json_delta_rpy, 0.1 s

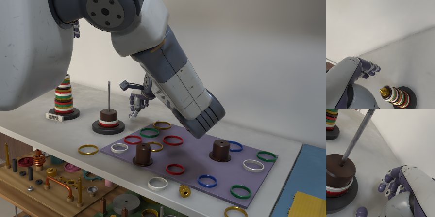R 660 -139 65, 20 17 -97, 85 45 25, 32, tips 43 13 106, 21 71 116, 5 48 90, -11 43 83, -23 41 74. L 640 109 338, 0 0 -100, -100 0 0, 96, tips 15 12 123, 21 -106 124, 4 -106 125, -13 -107 122, -28 -104 102. Base. Camera -427 -375 468, 94 11 -32, 14 -99 7

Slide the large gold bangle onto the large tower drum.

{"right": {"grip": 0.39, "index": {"index_x": -0.2, "index_y": 1.3, "index_z": 1.0}, "middle": {"middle_x": -0.2, "middle_y": 2.9, "middle_z": 2.9}, "ring": {"ring_x": 0.0, "ring_y": 2.5, "ring_z": 2.9}, "little": {"little_x": 0.0, "little_y": 2.3, "little_z": 2.8}}}
